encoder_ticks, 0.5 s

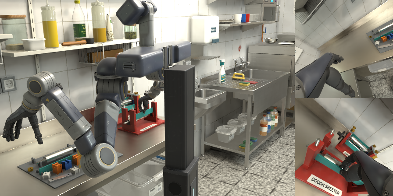R joints 103 65 -92 65 91 -41 -35, 384 -641 125, 9 -1 -100, 97 -23 9, 0, tips 15 41 124, 23 54 125, 7 54 125, -10 43 56, -22 42 51. L joints 107 57 -41 115 79 -108 -11, 282 458 364, 0 0 -100, -100 0 0, 96, tips 15 12 123, 21 -106 124, 4 -106 125, -13 -107 122, -28 -104 102. Torso joints 784. Base. Camera -541 1184 768, 42 -87 -26, -90 -43 -3
3218,2791,1005,2785,3089,1580,1653,0,15,41,124,23,54,125,7,54,125,-10,43,56,-22,42,51,3260,2701,1581,3361,2952,823,1928,96,15,12,123,21,-106,124,4,-106,125,-13,-107,122,-28,-104,102,784,0,0,2048

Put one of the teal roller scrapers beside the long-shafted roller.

3255,2736,1034,2792,3118,1610,1559,0,22,82,99,18,31,113,4,32,110,-10,43,56,-22,42,51,3260,2701,1581,3361,2952,823,1928,96,15,12,123,21,-106,124,4,-106,125,-13,-107,122,-28,-104,102,784,0,0,2048
